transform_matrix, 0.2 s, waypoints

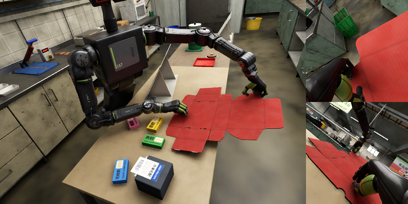R 353 163 799, 45 51 -74, 49 56 67, 2, tips 15 40 123, 21 57 126, 4 57 126, -12 57 122, -28 60 110. L 593 452 855, -18 -15 -97, -74 -63 23, 27, tips 16 -18 107, 16 -77 108, 6 -43 74, -10 -40 66, -22 -39 60. Base. Camera 928 -430 1455, -69 46 -56, 63 77 -14
right matrix: -0.751 0.487 0.446 0.353 0.660 0.556 0.506 0.163 -0.002 0.674 -0.739 0.799; gripper: 0.002; thumb: 0.015 0.040 0.123; index: 0.021 0.057 0.126; middle: 0.004 0.057 0.126; ring: -0.012 0.057 0.122; little: -0.028 0.060 0.110
left matrix: 0.646 -0.741 -0.182 0.593 -0.763 -0.630 -0.146 0.452 -0.006 0.233 -0.972 0.855; gripper: 0.027; thumb: 0.016 -0.018 0.107; index: 0.016 -0.077 0.108; middle: 0.006 -0.043 0.074; ring: -0.010 -0.040 0.066; little: -0.022 -0.039 0.060
base: 0.000 0.000 0.000

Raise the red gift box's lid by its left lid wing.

right matrix: -0.749 0.496 0.439 0.359 0.662 0.565 0.492 0.162 -0.005 0.659 -0.752 0.805; gripper: 0.035; thumb: 0.015 0.006 0.126; index: 0.021 0.057 0.125; ring: -0.013 0.057 0.122
left matrix: 0.666 -0.730 -0.150 0.604 -0.746 -0.654 -0.128 0.453 -0.005 0.197 -0.980 0.819; thumb: 0.016 -0.017 0.106; index: 0.016 -0.075 0.106; little: -0.021 -0.039 0.060
